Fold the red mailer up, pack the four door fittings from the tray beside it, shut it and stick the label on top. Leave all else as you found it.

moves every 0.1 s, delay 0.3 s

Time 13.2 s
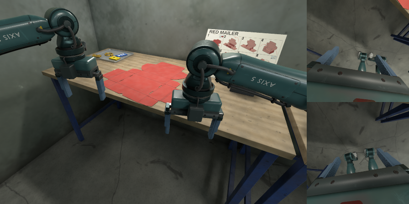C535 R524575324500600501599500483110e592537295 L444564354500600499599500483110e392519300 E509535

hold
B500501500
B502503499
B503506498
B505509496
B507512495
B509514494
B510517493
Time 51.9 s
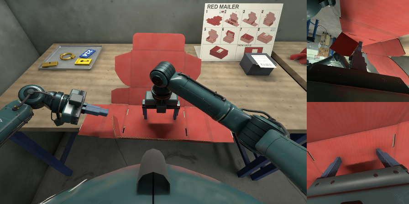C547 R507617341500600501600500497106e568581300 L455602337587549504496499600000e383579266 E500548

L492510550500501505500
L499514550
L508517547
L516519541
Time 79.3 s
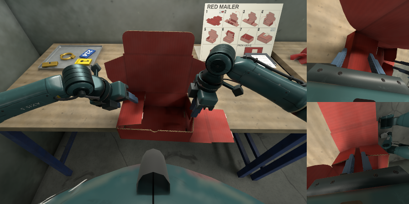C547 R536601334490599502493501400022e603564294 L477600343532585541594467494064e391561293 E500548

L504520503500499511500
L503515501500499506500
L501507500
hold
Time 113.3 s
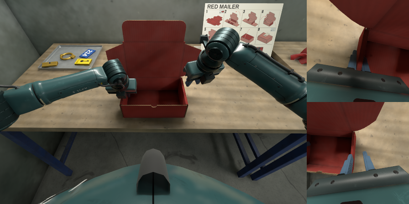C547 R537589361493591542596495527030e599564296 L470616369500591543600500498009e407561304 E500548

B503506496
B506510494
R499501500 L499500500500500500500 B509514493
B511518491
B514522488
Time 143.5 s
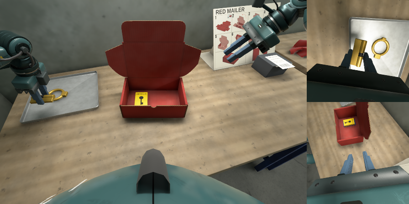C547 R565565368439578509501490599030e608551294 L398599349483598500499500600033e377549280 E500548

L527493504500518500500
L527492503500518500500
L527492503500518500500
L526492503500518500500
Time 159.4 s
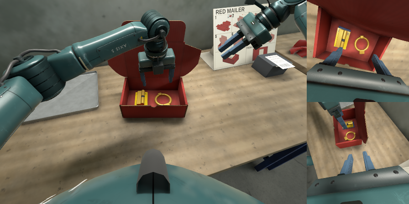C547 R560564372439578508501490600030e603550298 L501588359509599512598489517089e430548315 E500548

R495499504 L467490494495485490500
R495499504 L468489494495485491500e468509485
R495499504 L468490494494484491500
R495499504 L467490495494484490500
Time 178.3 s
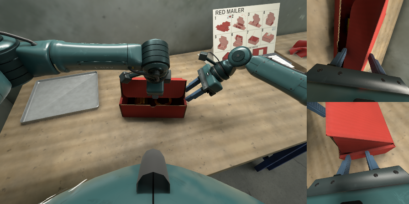C547 R532599355435576502503500600044e609558291 L502590353502586550503450586067e426537316 E500548

hold
hold
hold
L500503494499499500504
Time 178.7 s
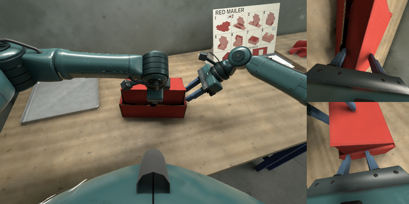C547 R532599355435576502503500600044e609558291 L502595352502586551503449586067e426540316 E500548

L501504487
L501508486
L502514486
R500508500 L501522487
L500529492
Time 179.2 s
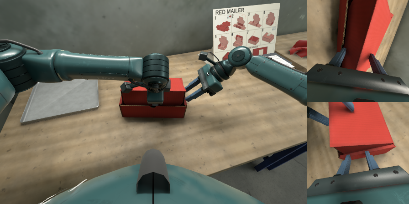C547 R532599355435576502503500600044e609558291 L502595349502586552502448586070e426540316 E500548

L500534495
L500538496
R500502502499500500500 L501502503499500500500
hold
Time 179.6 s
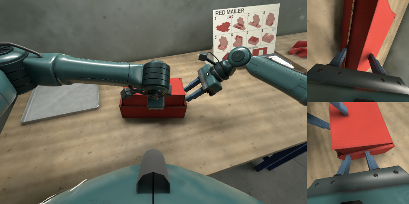C547 R532600356435576502503500600043e609558292 L503596347503585553502447585067e426542316 E500548

L501497508503499499496
R500502500
hold
R502501500 L500499500500500500500
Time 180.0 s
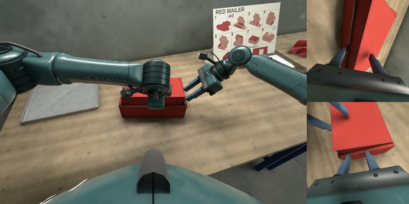C547 R532599355434576501503501600044e608558291 L503596346503586552502448586071e426541315 E500548

R508498499
R515494498
R518491498
R516491498 L500501500
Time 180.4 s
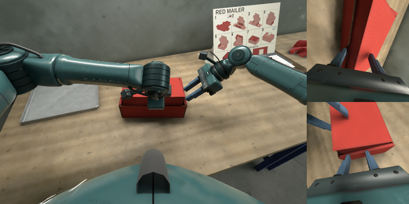C547 R533599355435576502503501600044e609558290 L503596346503585553502447585067e426541315 E500548

R509494499 L499505499499499500500
L499509498
R500501500 L500510498499499501500
L500510497498499501500
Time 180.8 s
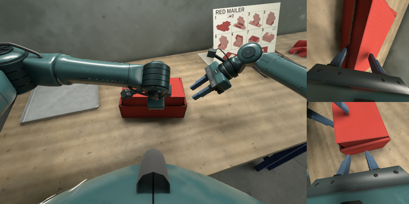C547 R540596355435576502503500600044e612556288 L503597346503585553502447585067e426542315 E500548

L500511497498499501500
L500511497498499501500
R500500500 L500507498
hold
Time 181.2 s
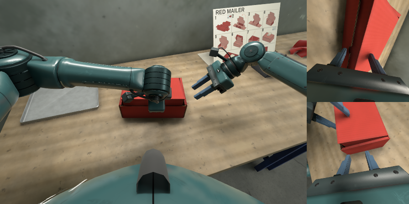C547 R540596354435576502503500600044e612556288 L502600345501586551501449586067e427543315 E500548

hold
hold
hold
hold
hold
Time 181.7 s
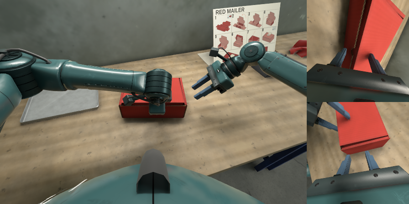C547 R540596354435576502503500600044e612556288 L503602345500586551501449586067e428544315 E500548

L500504499
L500507498
L500509498
L500509498
L500508499
L500507499
R499501501
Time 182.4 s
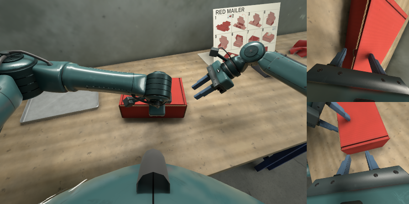C547 R540596354435576502503500600044e612556288 L503605344500586550501450586067e428546315 E500548

hold
L500506499
hold
R501498500501500500490 L500502498
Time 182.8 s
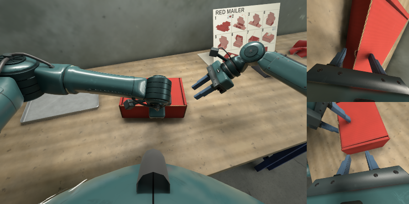C547 R539596355435576502503500600044e612556288 L503605345500586552501448586068e428546315 E500548

R506488498507500499500 L499484496
R513478496514501498500 L495462493
R521479499517501496500 L483451497
R527488505517500495500 L470458502
R531496510516500495500e515491480 L458471508
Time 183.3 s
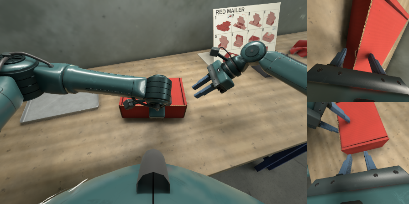C547 R541592354436576507503493600034e616554283 L502601343500586551501449586067e427542315 E500548

R533498511516500495500e515491478 L451481511
R534498512517500495500 L448487512501499500500
R535499512517501494500 L448488513
R535499512516501494500 L448488513
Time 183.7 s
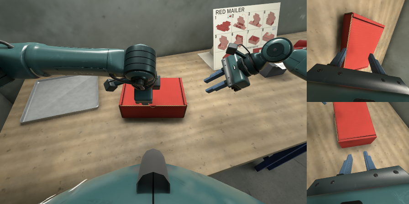C547 R553588356442577527503469595034e623550275 L488585345500587550501450587067e410535310 E500548

R535499512516501494500 L448488512
R536500512516501494500 L448488513
R537502512516502494500 L448488513
R537504512516502493500 L448488512
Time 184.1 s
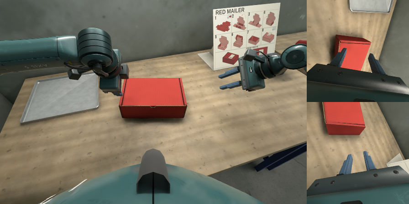C547 R568587361448572546500446584034e627549266 L466580351500586551500449586067e391533299 E500548

R538505512516502492500 L448488512501500500500
R539506512516503492500 L448487513
R539508512515504492500 L451489512e484496475
R539510513515504492500 L470493507
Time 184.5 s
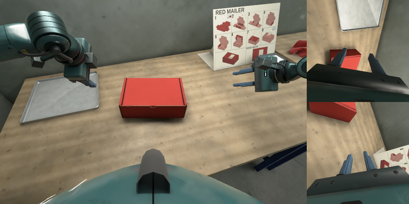C547 R584588366456564563495428569034e630548259 L444575356500586551500449586067e379533285 E500548

R537510512514504493500 L489497502
R525507507509503495500 L500500500
hold
hold
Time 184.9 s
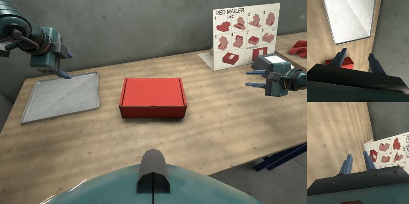C547 R601592372467552579489415552034e631549255 L427571360501586552500448586067e374532278 E500548

hold
hold
B501498500
B502494500
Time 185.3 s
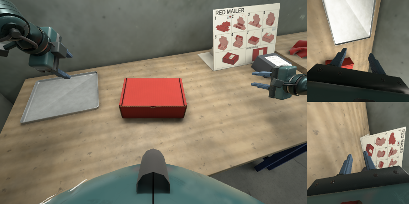C547 R605593373470549582487413548034e631549255 L427571360500586552500448586067e374532278 E500548

B503488500
B505483500
B506479500
B507476500
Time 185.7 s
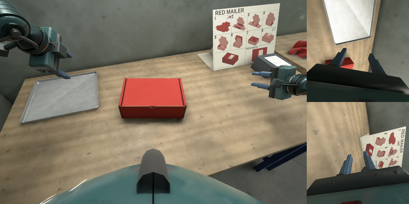C547 R605593373470549582487413548034e632549255 L427571360500586552500448586067e376532279 E500548

B508473500
L500500500 B509469499
B510466499
B510464499
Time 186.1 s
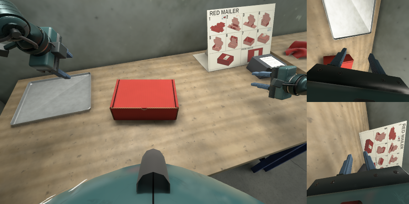C547 R605593373470549582487413548034e632549255 L427571360500586552500448586067e376532279 E500548

B510463500
B511463500
B511462500
B511462499
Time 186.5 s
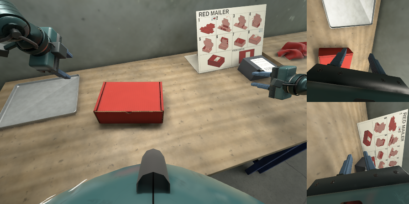C547 R605593373470549582487413548034e633549255 L427571360500586552500448586067e376532279 E500548

B510463499
B510466499
B510468500
B509470500
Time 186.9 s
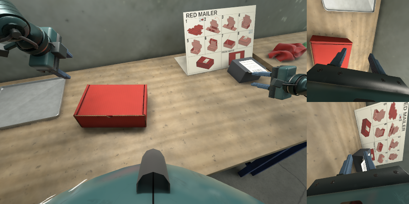C547 R605593373470549582487413548034e632549255 L427571360500586552500448586067e376532279 E500548

B508473500
B506477499
B505481499
B504485500
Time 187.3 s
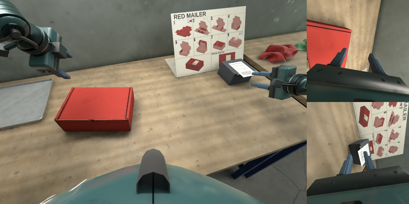C547 R605593372470549582487413548034e632549255 L427571360500586552500448586067e376532279 E500548

B503490500
B502495500
hold
hold
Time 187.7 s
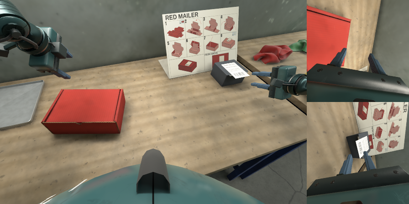C547 R605593373470549582487413548034e631549255 L427571360500586552500448586067e375532279 E500548

hold
hold
R496505512499499500500
R492510524
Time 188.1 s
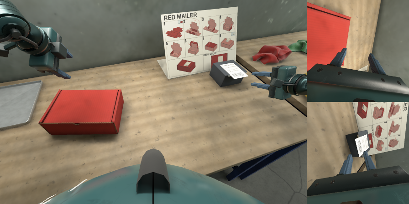C547 R605593373470549582487413548034e631549255 L427571360500586552500448586067e374532278 E500548

R491513525499499501500
R494511519
R495509516
R494509515
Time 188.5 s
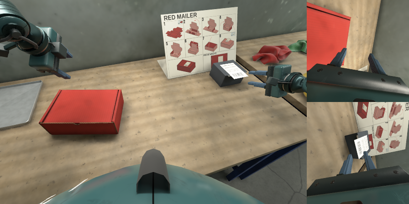C547 R602596379469550581487414548034e627555262 L427571360500586552500448586067e374532278 E500548

R496506509
R499502503
hold
hold
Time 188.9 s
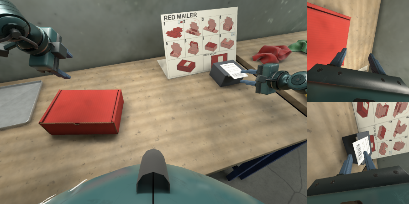C547 R600600386468550581487414549034e624559268 L427571360500586552500448586067e374532278 E500548

R500501501500500500497
hold
R500500501500500500497
hold
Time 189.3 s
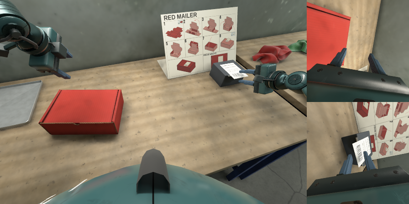C547 R600600386468550581487414549034e624559268 L427571360500586552500448586067e374532278 E500548

R499499501500500500497
hold
R500499500500500500497
hold
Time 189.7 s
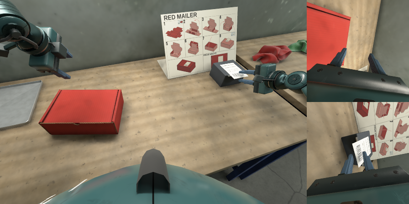C547 R600600386469550581487414549025e624559268 L427571360500586552500448586067e374532278 E500548

R500499500500500500497
R500499500
R500498500500500500497
R500497500
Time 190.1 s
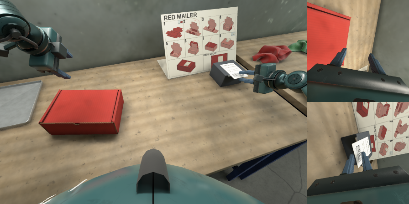C547 R600600386469550581487414549019e624559268 L427571360500586552500448586067e374532278 E500548

R500494501500500500497
R499491503
R499488504500500500497
R498486504
